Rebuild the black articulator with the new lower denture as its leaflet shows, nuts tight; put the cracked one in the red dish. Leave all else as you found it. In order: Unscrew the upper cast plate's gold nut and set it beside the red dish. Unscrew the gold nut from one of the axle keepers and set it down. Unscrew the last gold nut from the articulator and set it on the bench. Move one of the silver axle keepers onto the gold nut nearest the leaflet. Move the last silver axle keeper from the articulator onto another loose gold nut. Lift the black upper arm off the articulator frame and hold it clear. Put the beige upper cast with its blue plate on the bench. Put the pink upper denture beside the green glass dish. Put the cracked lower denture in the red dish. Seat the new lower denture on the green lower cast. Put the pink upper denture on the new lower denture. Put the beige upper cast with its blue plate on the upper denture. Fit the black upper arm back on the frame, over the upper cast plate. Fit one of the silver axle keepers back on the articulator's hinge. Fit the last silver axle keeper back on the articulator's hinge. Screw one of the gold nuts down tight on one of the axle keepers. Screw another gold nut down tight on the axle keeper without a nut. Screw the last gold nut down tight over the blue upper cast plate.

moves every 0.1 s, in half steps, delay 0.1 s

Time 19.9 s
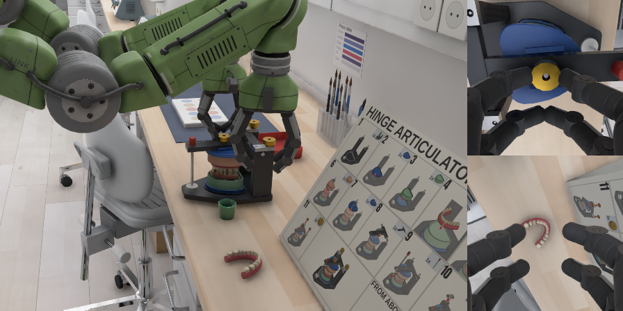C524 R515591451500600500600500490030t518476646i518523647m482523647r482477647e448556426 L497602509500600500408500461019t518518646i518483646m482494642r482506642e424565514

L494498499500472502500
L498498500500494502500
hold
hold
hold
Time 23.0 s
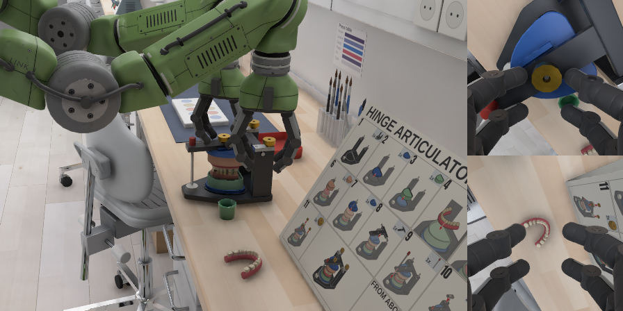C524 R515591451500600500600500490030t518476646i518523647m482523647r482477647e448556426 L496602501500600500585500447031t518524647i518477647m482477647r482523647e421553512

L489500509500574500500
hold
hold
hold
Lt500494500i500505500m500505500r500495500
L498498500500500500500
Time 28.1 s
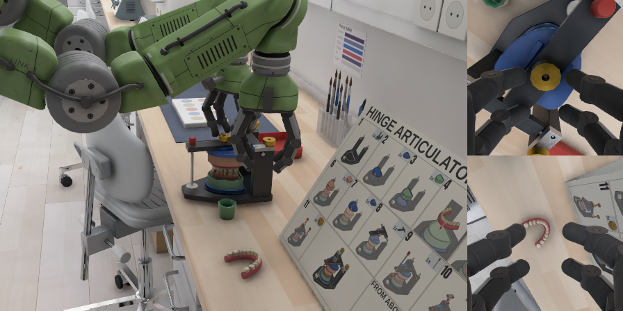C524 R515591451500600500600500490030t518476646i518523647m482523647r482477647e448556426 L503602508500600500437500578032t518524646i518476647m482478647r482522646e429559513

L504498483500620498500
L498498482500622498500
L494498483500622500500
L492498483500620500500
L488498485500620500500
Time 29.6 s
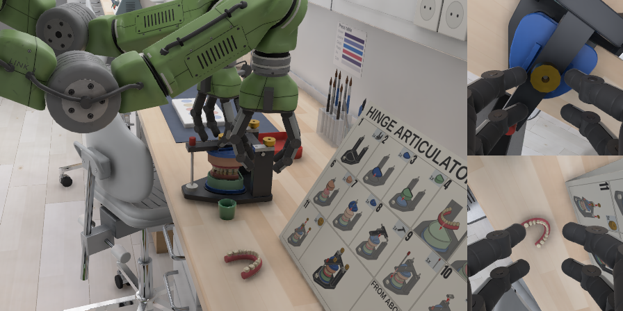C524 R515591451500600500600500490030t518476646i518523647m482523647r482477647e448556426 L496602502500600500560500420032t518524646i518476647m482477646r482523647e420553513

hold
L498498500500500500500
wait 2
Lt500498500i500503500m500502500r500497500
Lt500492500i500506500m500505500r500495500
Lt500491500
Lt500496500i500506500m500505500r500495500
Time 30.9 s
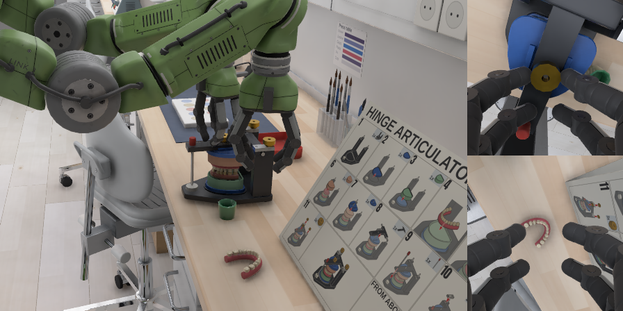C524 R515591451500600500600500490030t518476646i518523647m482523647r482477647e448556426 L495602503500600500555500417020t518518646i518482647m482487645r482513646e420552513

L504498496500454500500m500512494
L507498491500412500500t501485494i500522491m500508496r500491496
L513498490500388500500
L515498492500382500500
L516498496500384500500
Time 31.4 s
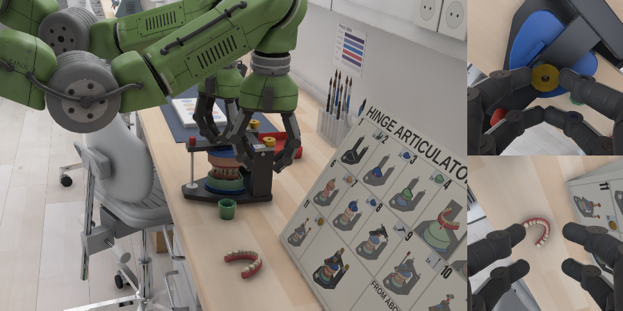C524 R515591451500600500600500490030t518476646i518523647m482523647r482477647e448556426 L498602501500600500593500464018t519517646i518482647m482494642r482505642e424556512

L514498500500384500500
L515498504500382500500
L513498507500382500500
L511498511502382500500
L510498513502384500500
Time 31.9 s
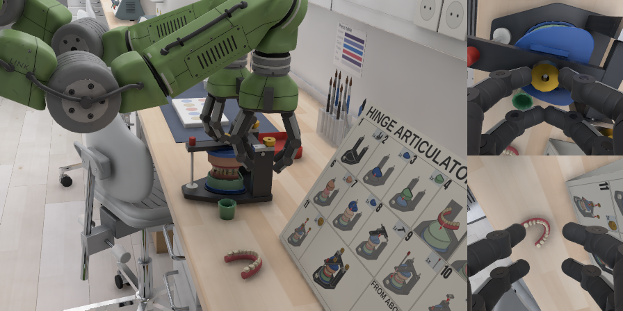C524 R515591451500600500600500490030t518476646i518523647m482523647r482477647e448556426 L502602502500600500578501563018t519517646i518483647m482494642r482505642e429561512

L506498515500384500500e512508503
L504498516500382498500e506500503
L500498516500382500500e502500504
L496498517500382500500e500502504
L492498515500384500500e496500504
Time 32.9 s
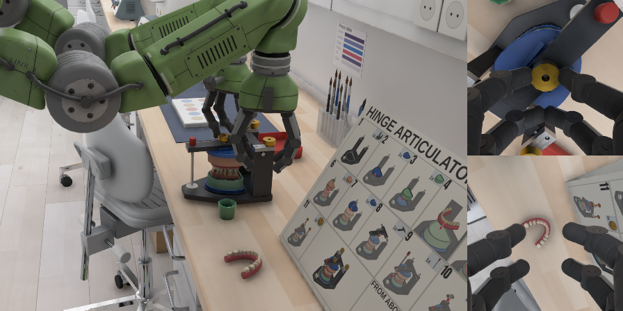C524 R515591451500600500600500490030t518476646i518523647m482523647r482477647e448556426 L501602509500600500407500537018t519517646i518483647m482494642r482505642e427563514

L482498500500382500500t499485494i501521491
L483498496500390500500i501521491
L487492495500430500500i502522491
L494488499500472500500i502522491
Li502521491
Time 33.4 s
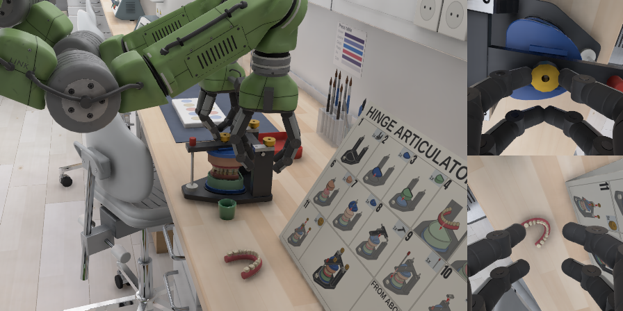C524 R515591451500600500600500490030t518476646i518523647m482523647r482477647e448556426 L497601509501600500410500456018t518517646i518483647m482494642r482505642e425566514

Li502521491
L498498500i502521491
Li501521491
R498498504500498500500 L498496500i501522491
R502498520500490500500 L498486500i501521491
R507498543500478500500 L499474506500506500500i501521491
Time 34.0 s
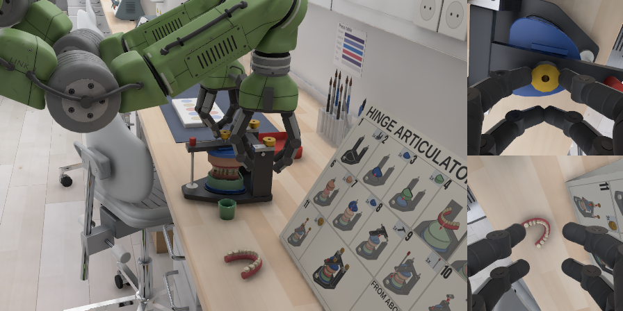C524 R515591451500600500600500491030t518476646i518523647m482523647r482477647e448556427 L497600509500600500410500456018t518517646i518483647m482494642r482505642e425565514

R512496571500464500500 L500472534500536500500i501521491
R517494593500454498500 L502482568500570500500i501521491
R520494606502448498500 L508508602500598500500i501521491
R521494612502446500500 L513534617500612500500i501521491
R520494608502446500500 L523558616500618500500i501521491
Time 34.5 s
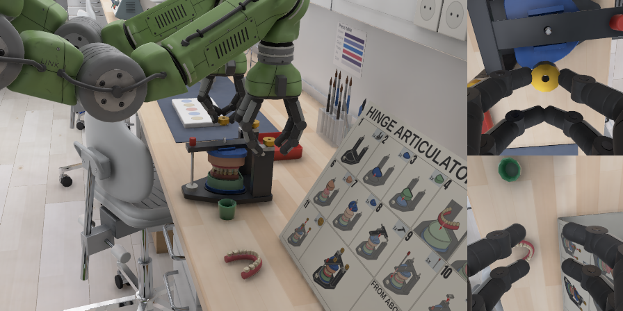C524 R520590472500600499596500527030t518476646i518523647m482523647r482477647e459553438 L499598524500600500400500508018t518517646i518483647m482494642r482505642e426560518

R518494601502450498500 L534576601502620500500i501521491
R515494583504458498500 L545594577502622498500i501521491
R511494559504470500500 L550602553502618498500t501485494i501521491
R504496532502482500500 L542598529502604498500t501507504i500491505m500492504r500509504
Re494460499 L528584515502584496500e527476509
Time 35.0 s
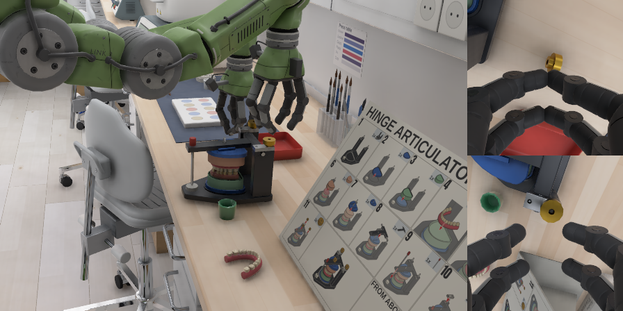C524 R524589494499600500580501560031t518476646i518523647m482523647r482477647e467550449 L509620546499600499457500590000t518507643i518495642m482494642r482506643e437562525

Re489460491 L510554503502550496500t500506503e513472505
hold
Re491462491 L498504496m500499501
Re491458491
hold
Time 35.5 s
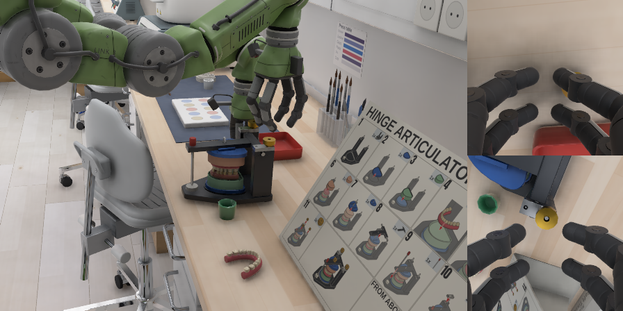C524 R524589494500600500579500561031t518476646i518523647m482523647r482477647e466550449 L511629547500600500486500599012t519514647i518487647m482486646r482514646e438559525

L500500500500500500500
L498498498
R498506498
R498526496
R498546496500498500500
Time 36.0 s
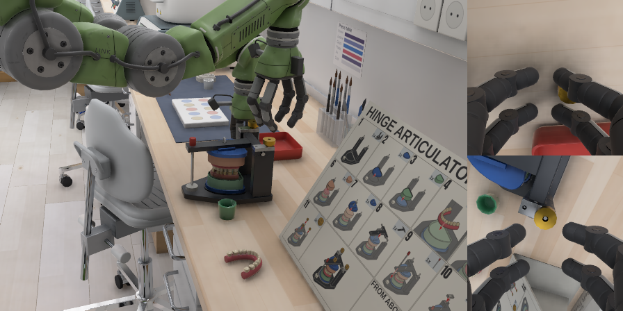C524 R524590494500600500579500561031t518476646i518523647m482523647r482477647e466552448 L512629547500600500486500599012t518514647i518487647m482486647r482514646e438559525

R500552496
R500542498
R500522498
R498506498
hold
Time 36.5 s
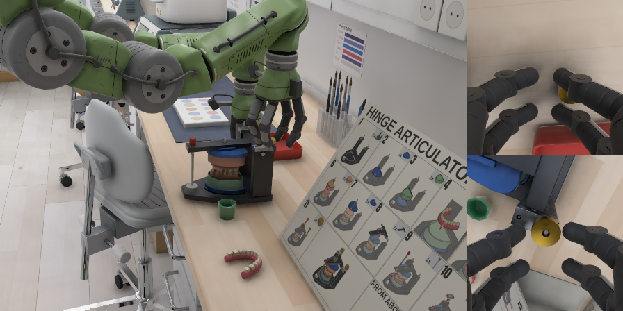C524 R525600494500600500579501561031t518476646i518523647m482523647r482477647e466557448 L512629547500600500486500599012t518514647i518487647m482486647r482514646e438559525

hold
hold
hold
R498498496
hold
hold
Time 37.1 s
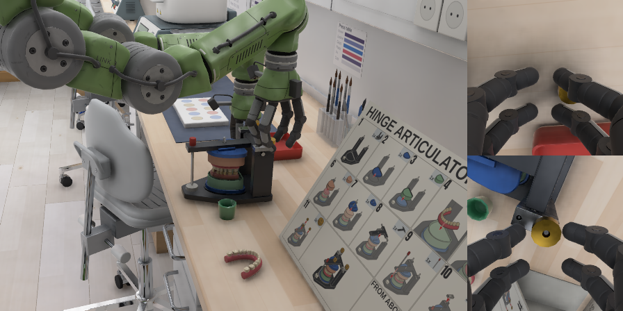C524 R524600494500600500579500561031t518476646i518523647m482523647r482477647e465557448 L512629547500600500486500599012t518514647i518487647m482486647r482514646e438559525

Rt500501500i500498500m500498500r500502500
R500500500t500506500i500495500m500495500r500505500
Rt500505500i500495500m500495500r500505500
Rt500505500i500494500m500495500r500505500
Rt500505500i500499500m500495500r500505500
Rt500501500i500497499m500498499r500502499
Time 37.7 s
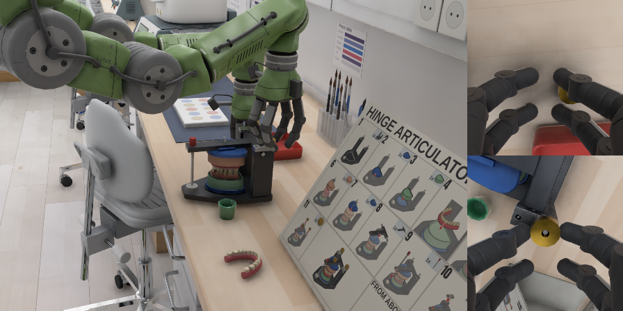C524 R525600494500600500579500561022t518482647i518519647m482518647r482482647e466557448 L512629547500600500486500599012t518514647i518487647m482486647r482514646e438559525

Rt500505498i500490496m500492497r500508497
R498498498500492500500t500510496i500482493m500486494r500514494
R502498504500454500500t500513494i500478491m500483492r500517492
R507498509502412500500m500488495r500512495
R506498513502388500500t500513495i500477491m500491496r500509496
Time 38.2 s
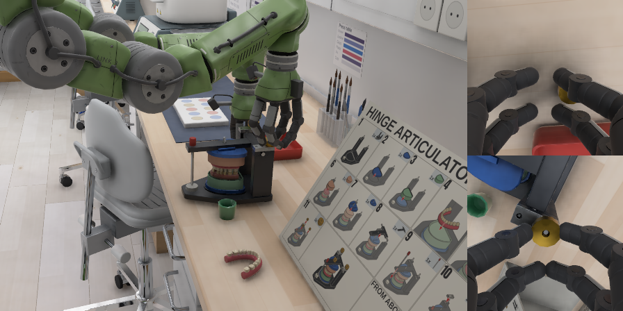C524 R525600495500600500565500576019t518483646i518518646m482506642r482494642e466555448 L512629547500600500486500599012t518514647i518487647m482486647r482514646e438559525

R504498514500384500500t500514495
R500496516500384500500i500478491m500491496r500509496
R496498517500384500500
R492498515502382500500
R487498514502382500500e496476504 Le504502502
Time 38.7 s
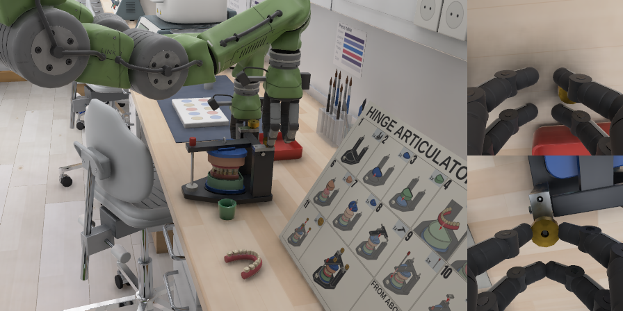C524 R526600499500600500468500595018t519483646i518517646m482506642r482494642e467551451 L512629547500600500486500599012t518514647i518487647m482486647r482514646e438559525

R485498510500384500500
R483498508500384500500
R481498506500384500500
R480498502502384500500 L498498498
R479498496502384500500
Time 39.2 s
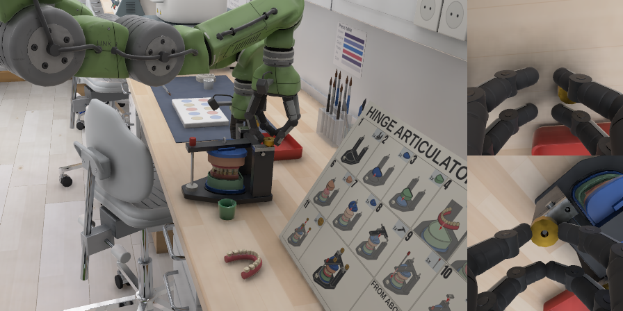C524 R523600502500600500402500520018t519483647i518517646m482506642r482494642e465546451 L512629547500600500486500599012t518514647i518487647m482486647r482514646e438559525

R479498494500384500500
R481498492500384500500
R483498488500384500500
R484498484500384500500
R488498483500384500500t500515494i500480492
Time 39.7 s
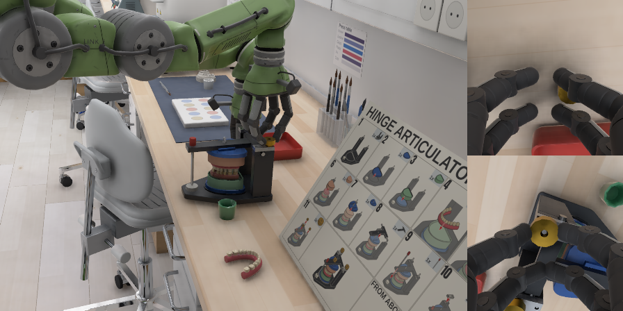C524 R518600501500600500432500427018t519483647i518517646m482506642r482494642e461544448 L512629547500600500486500599012t518514647i518487647m482486647r482514646e438559525

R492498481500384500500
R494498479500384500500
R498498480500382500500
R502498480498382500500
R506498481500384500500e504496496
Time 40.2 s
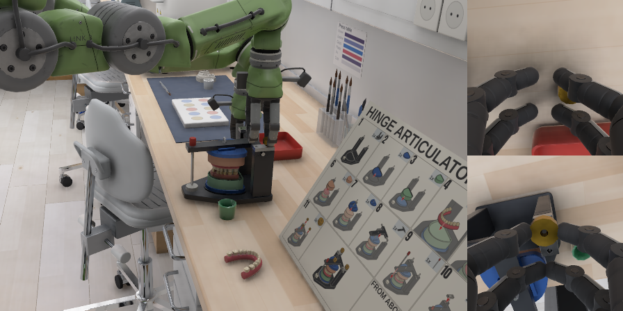C524 R517600496500600500529500404018t519483647i518517647m482506642r482494642e459540445 L512629547500600500486500599012t518514647i518487647m482486647r482514646e438559525

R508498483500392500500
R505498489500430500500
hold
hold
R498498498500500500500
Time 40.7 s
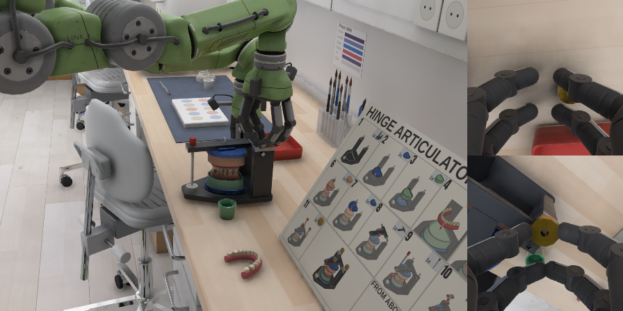C524 R519600494500600500579500439018t519483647i518517647m482506642r482494642e460539444 L512629547500600500486500599012t518514647i518487647m482486647r482514646e438560525

hold
hold
Rt500511495i501484494m500493497r500507497 L498486498t500503500i500497500m500497500r500503500
Rt500504498i500495498m500498499r500502499 L498474498500506500500t500508500i500491500m500492500r500508500
Rt500499500i500501500m500501500r500499500 L496464498500538500500t500509500i500490500m500491500r500509500
R496498498500508498500t500499500i500501500m500501500r500499500 L492460497500574500500i500493500
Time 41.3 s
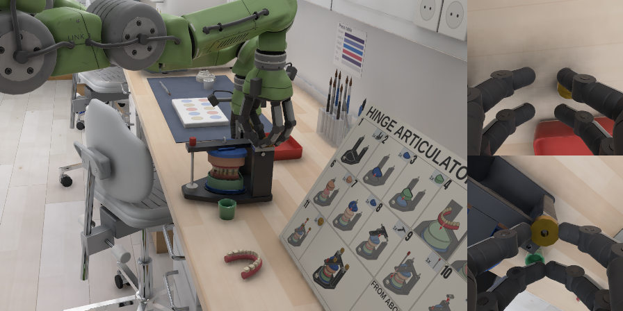C524 R519600494500600500579500439021t519482646i518519647m482507643r482493643e460539444 L511625547500600500496500600025t518521647i518480647m482480647r482520646e437559525

R492498503500548498500t500498500i500501500m500502500r500498500 L488456497500600500500
R489498509500592500500t500498500i500502500m500502500r500498500 L488454497500612500500
R488498515500616500500t500495500i500505500m500508501r500492501 L486454498500618502500
R492498519500620500500t500494500m500511503r500489503 L484454498500618502500
R498500518500622500500t499497500i500503500m500511503r500489503 L484452498500618502500
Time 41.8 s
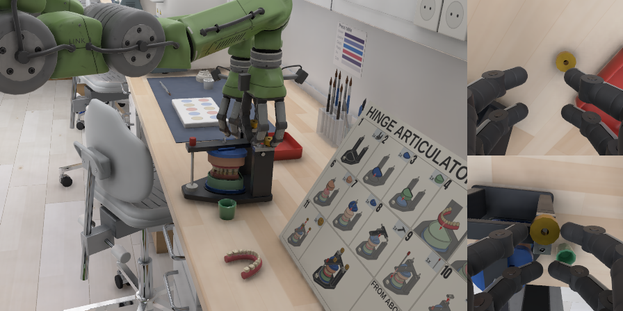C524 R517600497500600500516500401031t519476647i518523647m482514644r482486644e460543446 L508614547500600500580500560031t518524647i518477647m482477647r482524646e434552524

R502500518500622500500t499500500i500501500m500508502r500492502 L483452496500616500500
R504498516500624500500m500505501r500495501 L483452496500616500500
R508498513500622498500m500503501r500497501 L483452496500618502500e492474499
R511498511500622498500t500501500m500502501r500498501 L483452496500618502500
R513500509500622500500e515510512 L483454496500614502500
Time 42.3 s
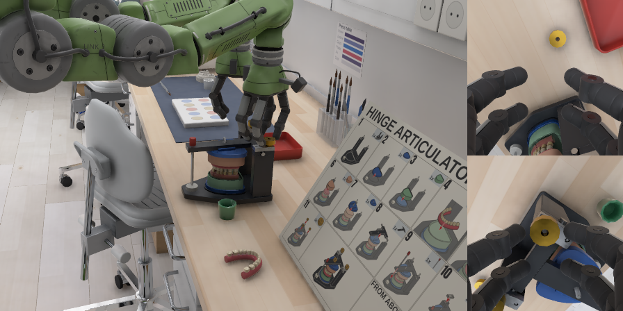C524 R519600501500600499420500440032t518476647i518524647m482522647r482478647e463548450 L505602546500600500592500462031t518524647i518477647m482477647r482524646e431545523

R515498504502622500500m500501500r500499500e517506510 L486460498498600502500
R516500500500622500500 L488468497498578500500
R516500496500622500500 L492482497500544500500
R517496494500622498500
R515498490500622498500 L500500498500504502500
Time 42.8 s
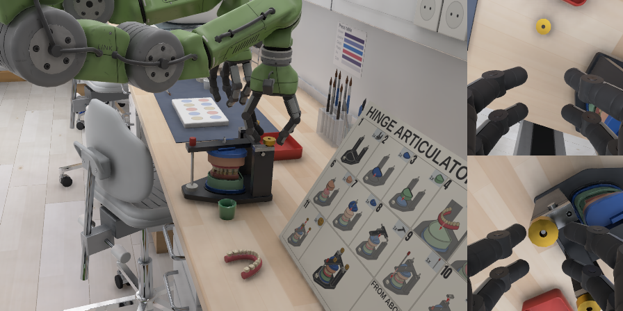C524 R524600502500600500410500543031t518477647i518524647m482523647r482477647e466550452 L502595546500600500557500418031t518524647i518477647m482477647r482524646e429540523

R513498486500622500500 Le511550505
R510498483500622500500 L498498498500500500500
R506500481500622500500
R500498480500622500500
R498498478500622500500
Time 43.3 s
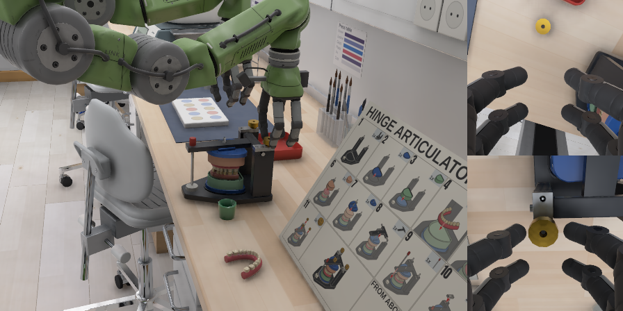C524 R526600498500600500496500600031t518477647i518524647m482523647r482477647e468555451 L502595546500600500557500418031t518524647i518477647m482477647r482524646e429540523

R494498481500622500500
R492500483500614500500
R493500489500572500500
R495500494500528500500
R498498498
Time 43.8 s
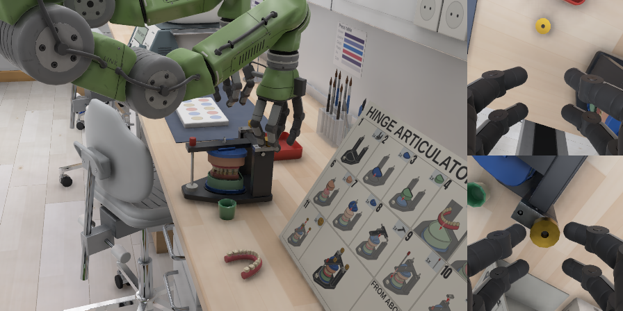C524 R525600495500600500566500575031t518477647i518524647m482523647r482477647e467559449 L502595546500600500557500418031t518524647i518477647m482477647r482524646e429540523

hold
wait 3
L498498496
hold
hold
hold
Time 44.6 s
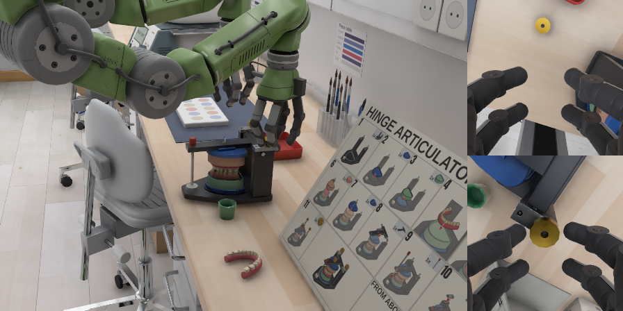C524 R525600495500600500566500576031t518477647i518524647m482523647r482477647e467559449 L502595546500600500557500418031t518524647i518477647m482477647r482524646e429540523

Rt500505500i500494500m500495500r500505500
R500500496
Rt500505500i500494500m500495500r500505500
Rt500505500i500494500m500495500r500505500
Rt500501500i500497499m500499500r500501500
Rt500506497i500490496m500493497r500507497
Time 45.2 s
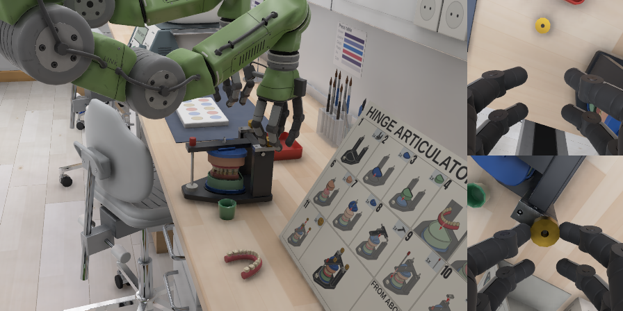C524 R525600495500600500565500576021t518482647i518519648m482517647r482483647e467559449 L502595546500600500557500418031t518524647i518477647m482477647r482524646e429540523

Rt500511495i500483493m500486494r500514494
R498498498500492500500t500514494i500478491m500482492r500518492
R500498504500452500500i500479491m500487495r500513495
R503498510500408500500t500514495i500478491
R504496516500384498500
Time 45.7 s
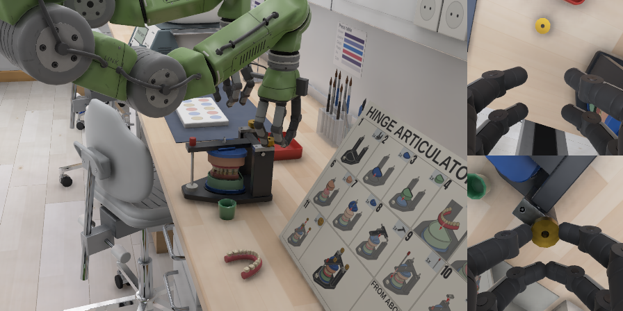C524 R526600496500600500539500592018t518483646i518518647m482506642r482494642e467558449 L502595546500600500557500418031t518524647i518477647m482477647r482524646e429540523

R500496516500378498500
R496496517500378500500
R492498515500378500500
R487498514500378500500
R485498512500378500500
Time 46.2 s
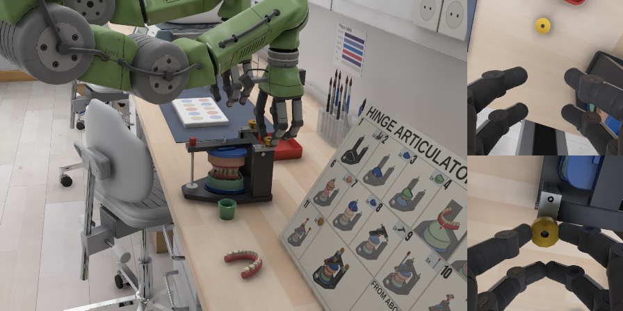C524 R525600500500600500437500577018t518483646i518517647m482506642r482494642e467553451 L502595546500600500557500418031t518524647i518477647m482477647r482524646e429540523

R483498508500376500500
R480498504502378500500
R480498500500378500500
R479498496500378500500
R479498492500378500500
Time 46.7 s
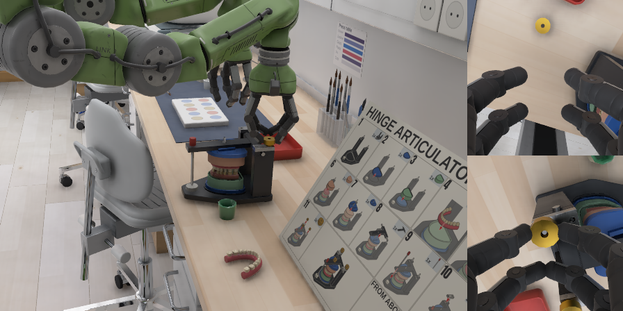C524 R521600502500600500402500480018t518483647i518517647m482506642r482494642e464550451 L502595546500600500557500418031t518524647i518477647m482477647r482524646e429540523

R481496488500378500500
R484498486500378500500
R486498483500378500500
R490496481500378500500
R494498479498378500500
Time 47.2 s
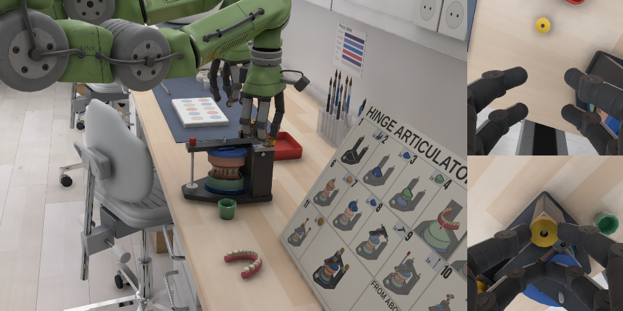C524 R517600499500600500472500404018t518482647i518517647m482506642r482494642e460547447 L502595546500600500557500418031t518524647i518477647m482477647r482524646e429540523

R498498480498378500500
R502498480500378500500
R506498481500378500500
R508498483500386500500
R505498489500426500500
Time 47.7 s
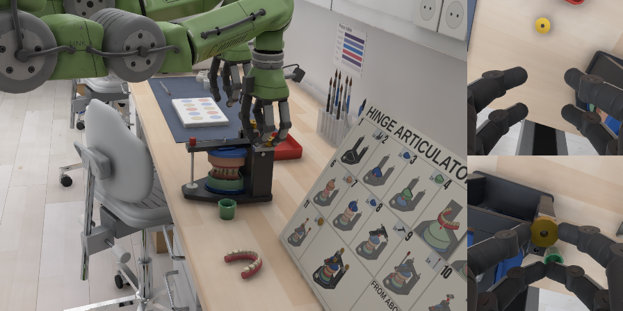C524 R519600494500600500571500429018t518482647i518517647m482506642r482494642e460543445 L502595546500600500557500418031t518524647i518477647m482477647r482524646e429540523

R501498494500470500500
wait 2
Rt500511495i500484494m500494497r500506497
R498498498500500500500t500504498i500495498m500498499r500502499
Rt500499500i500501500m500501500r500499500
R496498498500508500500t500499500i500501500m500501500r500499500e500486500 Le502502502
R492498503500548500500t500498500i500501500m500502500r500498500
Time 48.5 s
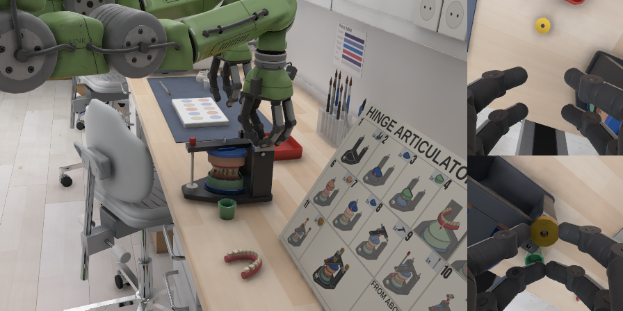C524 R519600494500600500579500439022t518481647i518519647m482507643r482493643e460541445 L502595546500600500557500418031t518524647i518477647m482477647r482524646e429540523

R489498509500592500500t500498500i500502500m500502500r500498500
R488500515500616500500t500495500i500505500m500508501r500492501
R492498519500620498500t500495500i500506500m500511503r500489503
R496498519500620498500t500497500i500503500m500511503r500489503
R500498518500622500500t500500499m500508502r500492502
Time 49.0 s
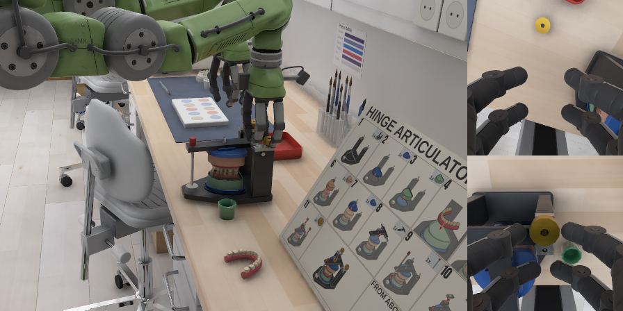C524 R517600498500600500506500400033t518475647i518524647m482516645r482484645e460545447 L502595546500600500557500418031t518524647i518477647m482477647r482524646e429540523

R504500516500622500500i500499499m500505501r500495501
R508498513500622500500t500501500m500503501r500497501
R511498511500622500500m500502501r500498501
R513498509500620500500
R515498504500620498500m500501500r500499500
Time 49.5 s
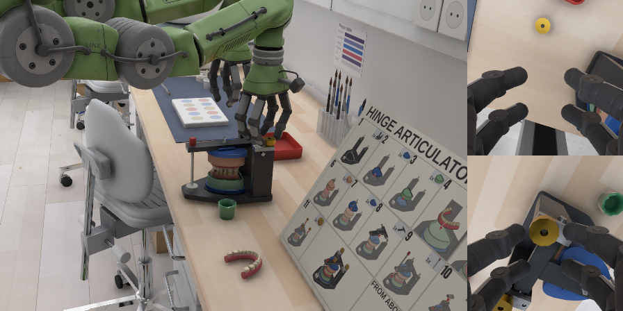C524 R519600502499600500415499448031t518476647i518523646m482523647r482477647e464549450 L502595546500600500557500418031t518524647i518477647m482477647r482524646e429540523

R516498502500622498500
R518498498502620500500
R515498494502620500500
R515500488500622500500
R513498486500622500500
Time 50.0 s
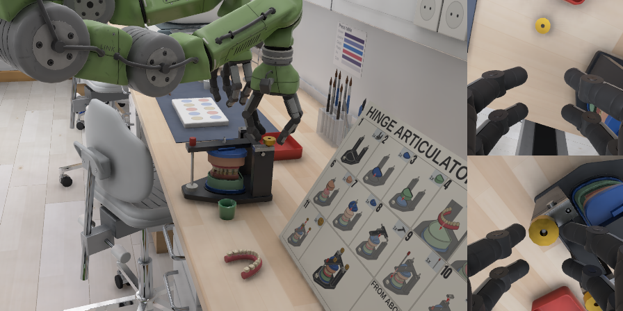C524 R524600502500600500413500550031t518476647i518523646m482523647r482477647e467552452 L502595546500600500557500418031t518524647i518477647m482477647r482524646e429540523

R510498483500620500500
R506498481500620500500
R502500480500620500500
R498498480500622500500
R494498481500622500500
